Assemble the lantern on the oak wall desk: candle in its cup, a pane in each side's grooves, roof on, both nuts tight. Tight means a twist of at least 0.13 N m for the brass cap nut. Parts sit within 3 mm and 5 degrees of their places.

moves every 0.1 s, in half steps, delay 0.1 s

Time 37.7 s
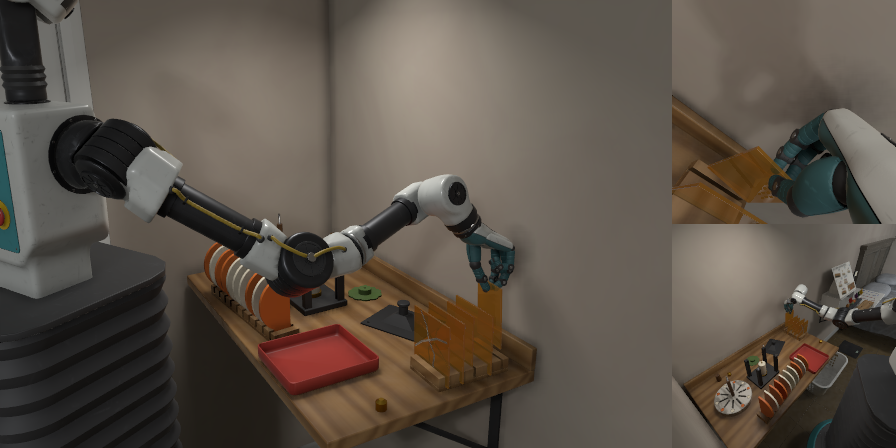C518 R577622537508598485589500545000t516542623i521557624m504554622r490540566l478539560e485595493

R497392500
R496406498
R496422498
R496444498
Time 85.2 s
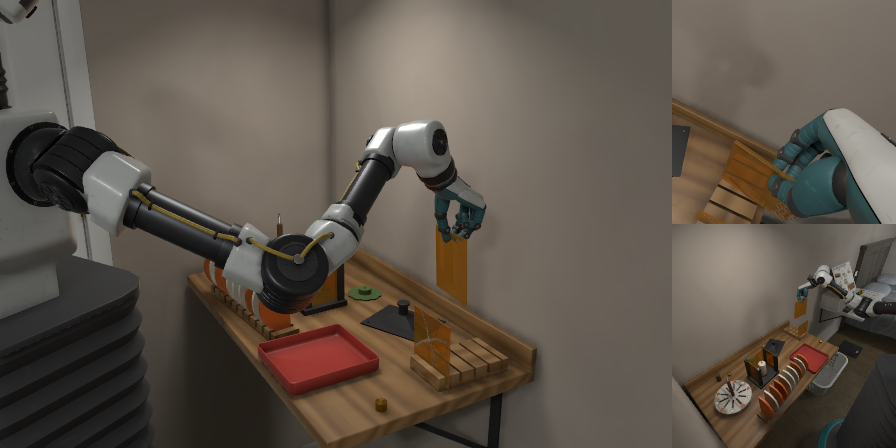C518 R555594525492598515589501545000t516541623i521556624m503554621r490540566l478539560e484585458

B500500505
B500500518
B501501535
B501501549
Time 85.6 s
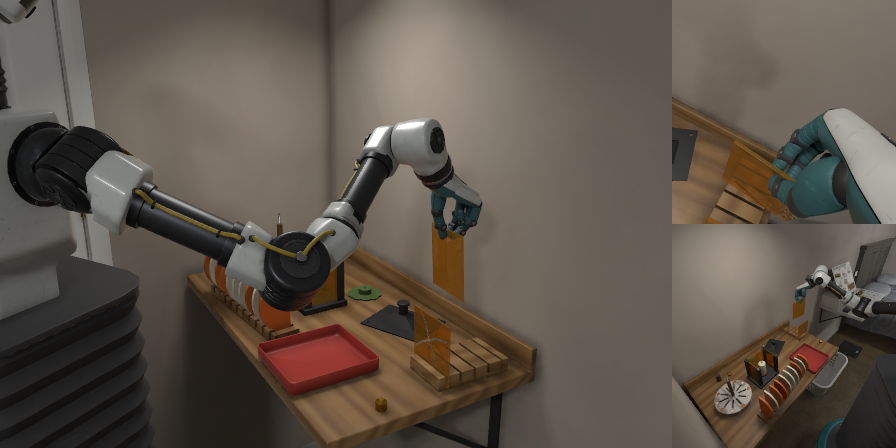C518 R552594534491598515587500550000t516541623i521556624m503554621r490540566l478539560e485585465

B501501558
B501501560
B501502555
B500501545
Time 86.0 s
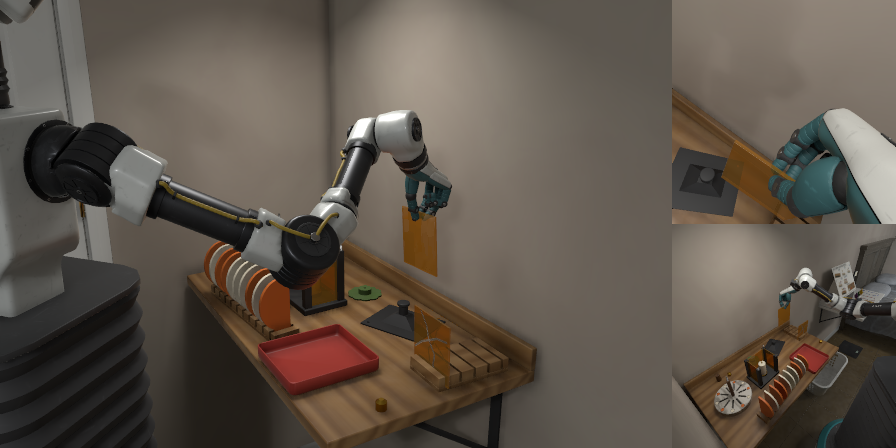C518 R542594563489598513578501563000t516541623i521556624m503554621r490540566l478539560e487585481

B500501528
R499494496501500499500 B500500511
hold
hold
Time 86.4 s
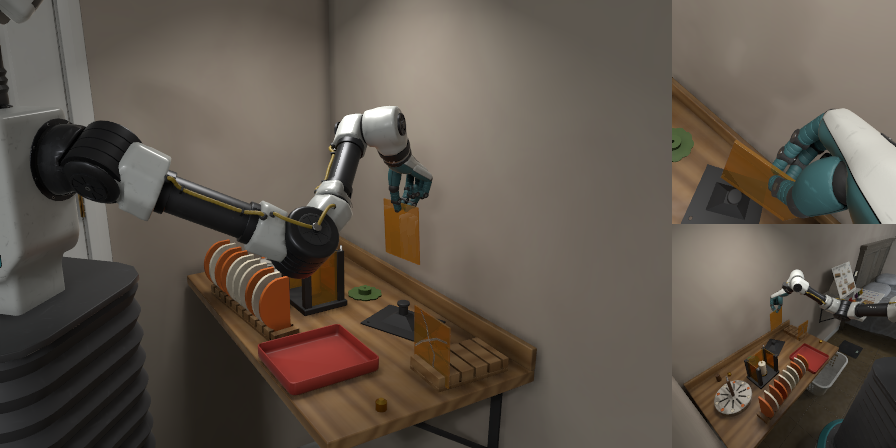C518 R536594575488599513573500568000t516541623i521556624m503554621r490540566l478539560e487585492

hold
hold
R479492509
R460486519
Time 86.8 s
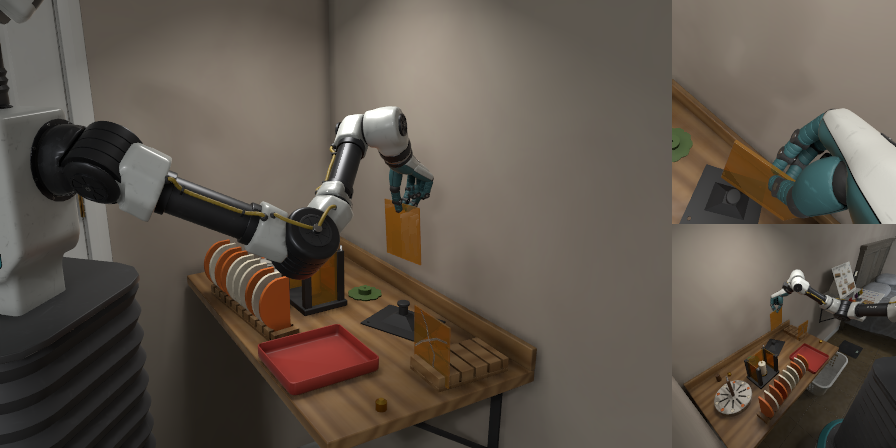C518 R535594576488599513574500568000t516541623i521556624m503554621r490540566l478539560e486586492

R437484532500502500500
R418484542
R405486549500502503500
R400484551500504503500
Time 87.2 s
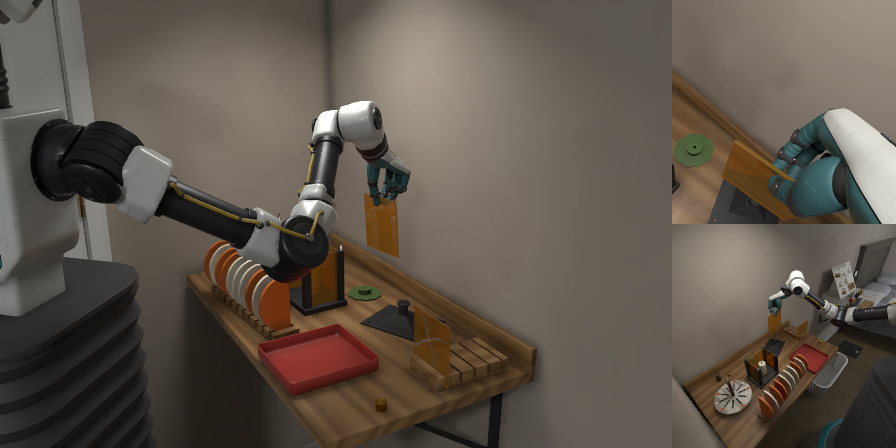C518 R523592582488598513574500567000t516541623i521556624m503554621r490540566l478539560e482591499

R397486554500504503500
R397488554501504504500
R398488553501504504500
R397490551500504503500
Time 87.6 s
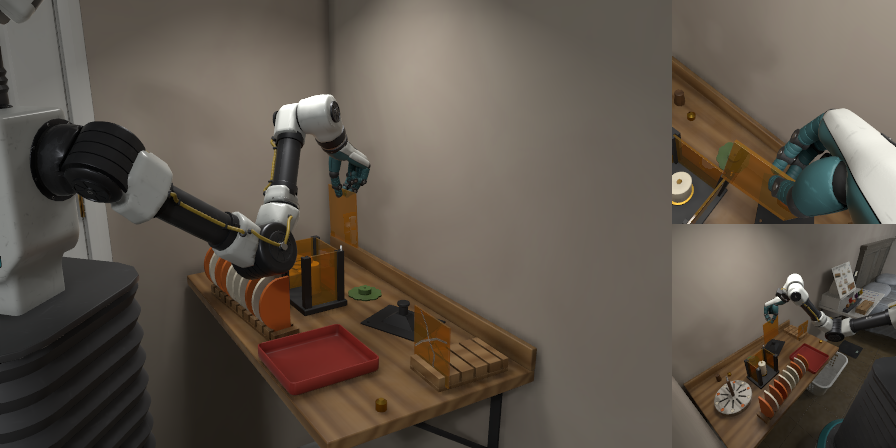C518 R502590594486598514576502564000t516541623i521556624m503554621r490540566l478539560e467598518

R395494553500504503500
R398498553
R413506545499502501500
R433518534
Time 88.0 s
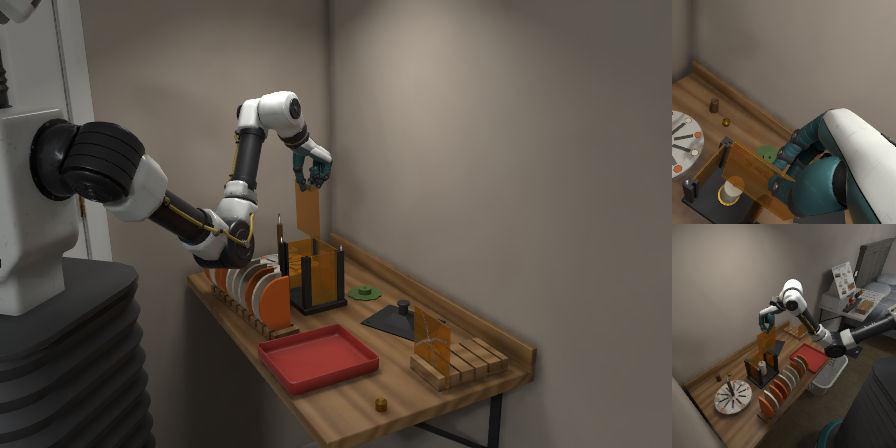C518 R481590605485598515578503563000t516541623i521556624m503554621r490540566l478539560e445601534

R461524517
R487524504
R499514499501500501500
hold
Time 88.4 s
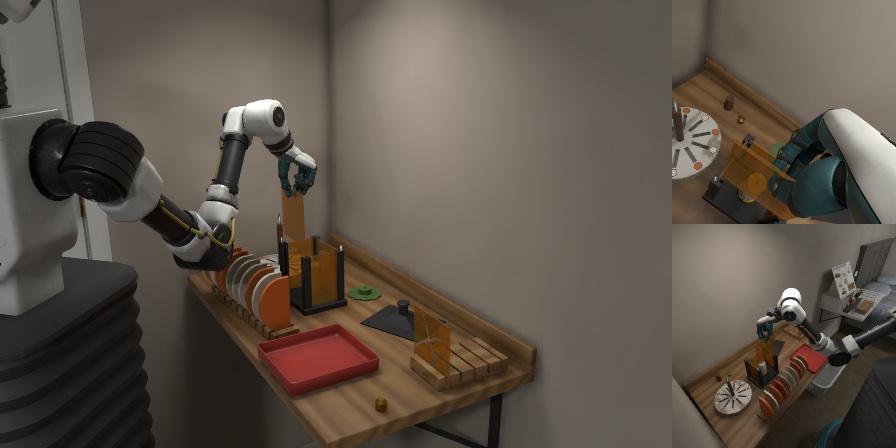C518 R474595609484598514578504562000t516541623i521556624m503554621r490540566l478539560e435603537

R496496498
hold
hold
hold
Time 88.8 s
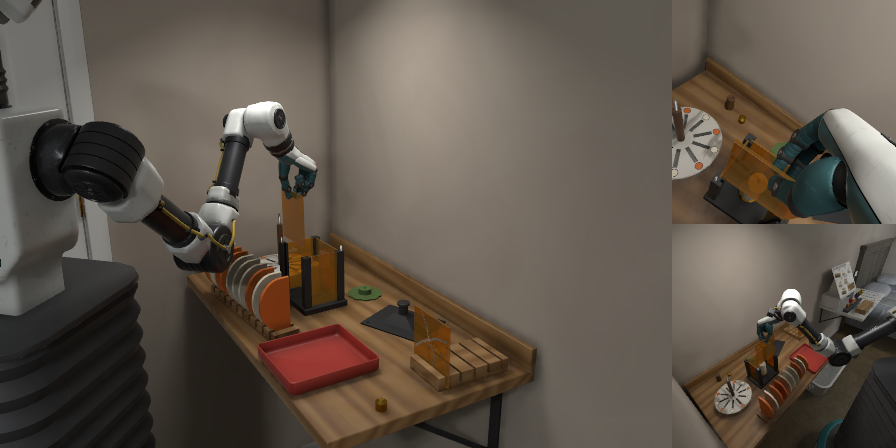C518 R474595609484598515578504562000t516541623i521556624m503554621r490540566l478539560e435603537

hold
R499500499
R497504497
R497508497
R497508497
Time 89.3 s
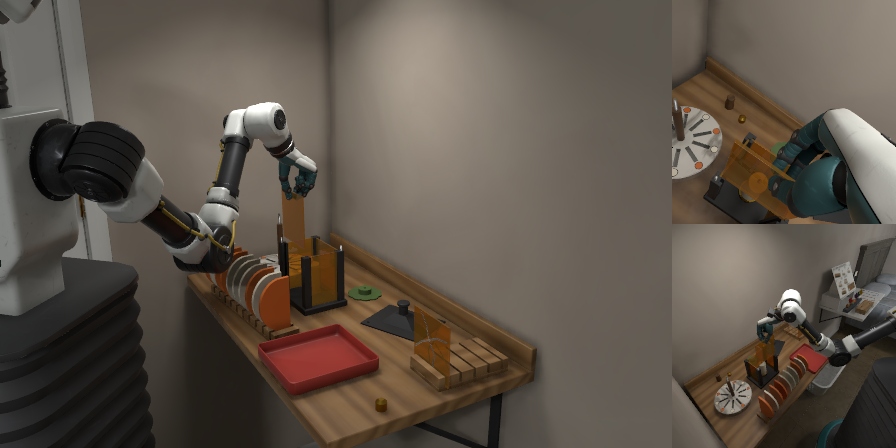C518 R474596609484598514578504562000t516541623i521556624m503554621r490540566l478539560e435604536

R497506497
R499506499500498500500
R499506499
R497506497
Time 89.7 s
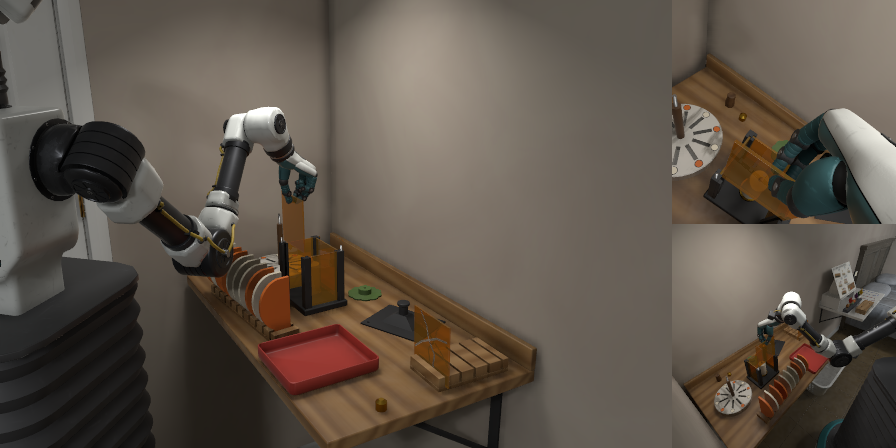C518 R474598608484598514578504563000t516541623i521556624m503554621r490540566l478539560e435605535

R496506498
R496504498
R497504500
R499504499
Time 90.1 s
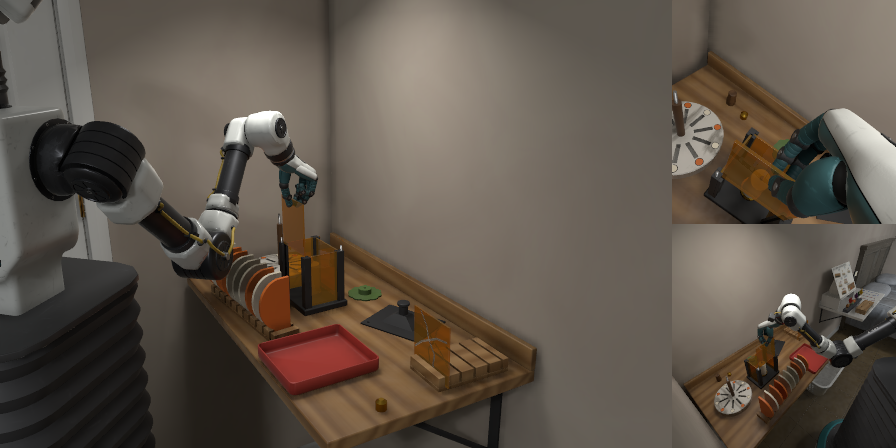C518 R474600608483598514578504563000t516541623i521556624m503554621r490540566l478539560e435606534

R497504497
R497502497
R497500500
R497498500
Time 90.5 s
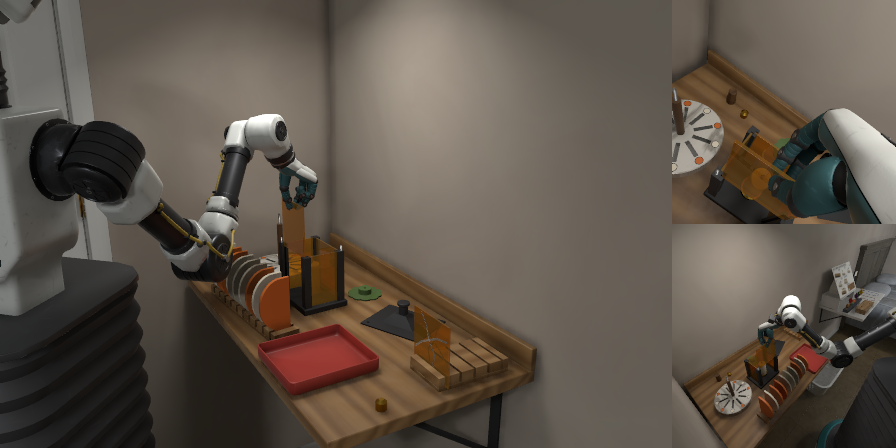C518 R474602608483598514578504563000t516541623i521556624m503554621r490540566l478539560e435607533

hold
hold
R497512497
R497532497
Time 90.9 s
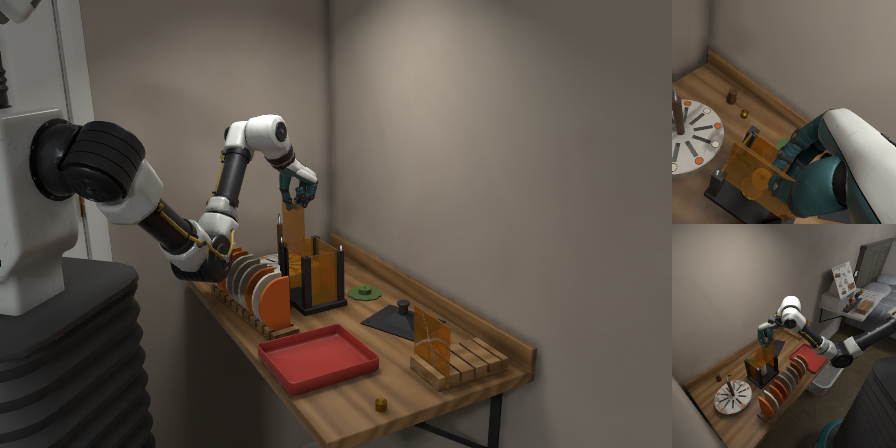C518 R474603608483598514578504563000t516541623i521556624m503554621r490540566l478539560e435607533

R497554497
R497566500
R497574500
R496574498
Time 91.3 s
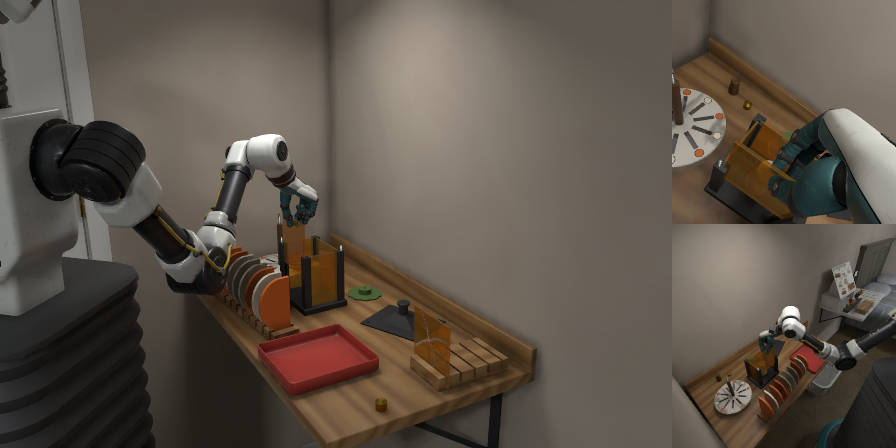C518 R474615608483598514578504563000t516541623i521556624m503554621r490540566l478539560e433611528

R497568497
R497560497
R499540499
R497524500
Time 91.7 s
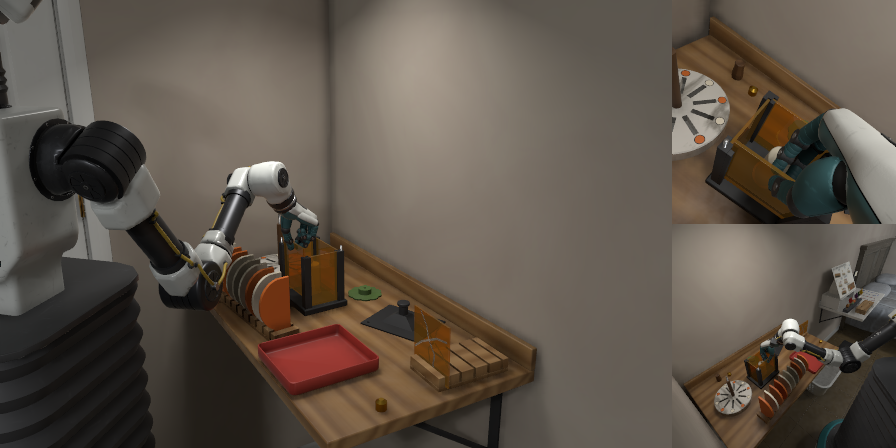C518 R474629608483598514578504563000t516541623i521556624m503554621r490540566l478539560e431617522

R497514500
R497512497
R497504497
hold
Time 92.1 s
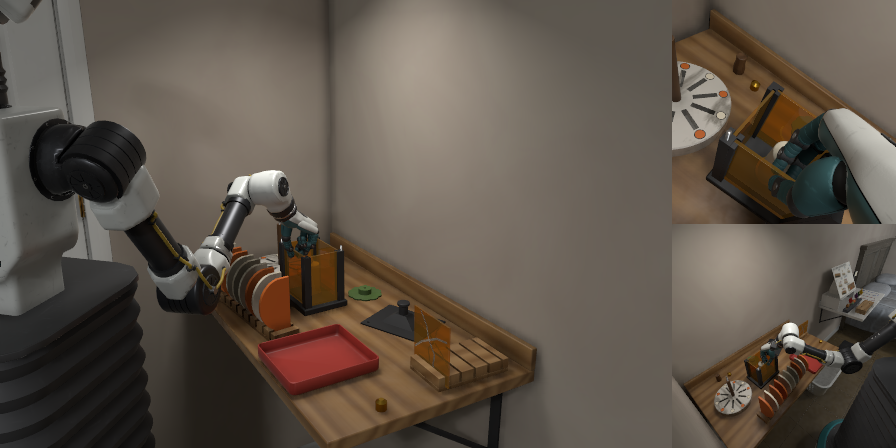C518 R474633608483598514578504563000t516541623i521556624m503554621r490540566l478539560e431618520

hold
Rt501507498i500496499m500497499
Rt500499500i500499500m500499500
Rt500498500i500502500m500502500
Rt500496500i500504500m500504500
Rt500486500i500512500m500513501
Rt499479500i501519501m501520503
